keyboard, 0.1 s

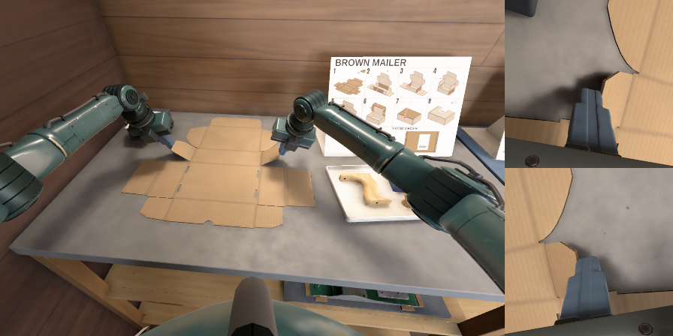R 93 431 541, -19 91 37, 97 24 -10, 0. L -262 430 572, 25 91 33, 97 -25 -6, 0. Base. Head 0 43. Camera 475, 0 68 73, 100 0 0

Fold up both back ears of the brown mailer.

R> a9 r5 w1 L> d9 r5
